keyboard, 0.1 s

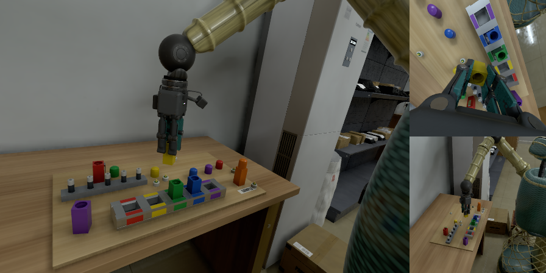R -70 203 526, 0 100 0, -18 0 -98, 27. Camera 355, 4 30 95, 99 -13 0

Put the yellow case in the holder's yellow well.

> a3 f1 s15 e9 x9
